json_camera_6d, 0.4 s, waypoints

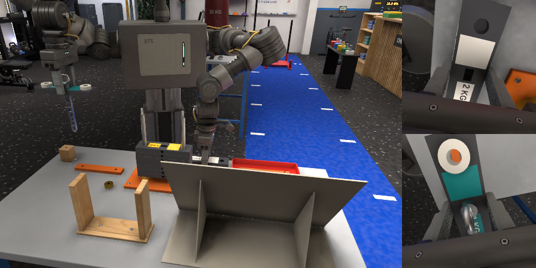R -416 -143 883, -1 90 44, -16 43 -89, 50. L 19 95 1080, -2 90 44, -16 43 -89, 50. Base. Camera 591, 1 -90 -44
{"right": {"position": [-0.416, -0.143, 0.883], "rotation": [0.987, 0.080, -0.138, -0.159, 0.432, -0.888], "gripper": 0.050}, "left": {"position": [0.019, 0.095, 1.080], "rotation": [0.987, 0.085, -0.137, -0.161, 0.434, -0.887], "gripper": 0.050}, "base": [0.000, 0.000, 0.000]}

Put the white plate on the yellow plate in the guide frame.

{"right": {"position": [-0.417, -0.148, 0.883], "rotation": [0.987, 0.081, -0.139, -0.160, 0.430, -0.888], "gripper": 0.040}, "left": {"position": [0.019, 0.000, 1.035], "rotation": [0.987, 0.085, -0.137, -0.161, 0.430, -0.888], "gripper": 0.040}, "base": [0.000, 0.000, 0.000]}
